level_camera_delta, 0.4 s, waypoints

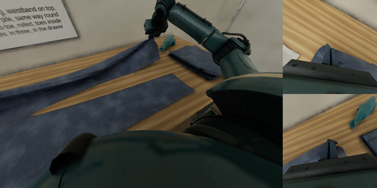R 57 215 636, -17 73 66, 97 -1 26, 4. L -733 254 162, -47 77 43, 68 0 73, 3. Base. Head -30 50. Camera 1210, 0 77 64, 100 0 0

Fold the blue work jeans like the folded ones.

R522474463502502500496 L515479473503499502497 B500500500
